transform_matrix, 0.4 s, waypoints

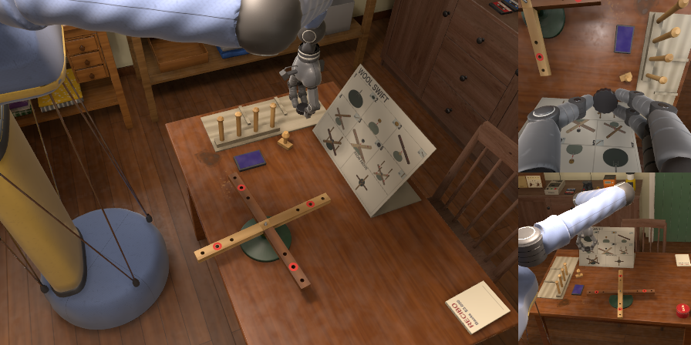R 800 -224 1022, 1 -1 -100, -5 100 -1, 32, tips 0 -29 176, 15 26 178, -15 25 178. Base. Camera 338 -1143 1917, 21 61 -77, 95 -32 1
matrix: -0.999 -0.051 0.012 0.800 -0.051 0.999 -0.009 -0.224 -0.012 -0.010 -1.000 1.022; gripper: 0.032; thumb: 0.000 -0.029 0.176; index: 0.015 0.026 0.178; middle: -0.015 0.025 0.178
base: 0.000 0.000 0.000

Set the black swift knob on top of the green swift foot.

matrix: -0.873 -0.488 0.001 0.731 -0.488 0.873 -0.011 -0.310 0.004 -0.010 -1.000 1.017; gripper: 0.018; thumb: 0.000 -0.019 0.174; index: 0.015 0.019 0.176; middle: -0.015 0.018 0.176
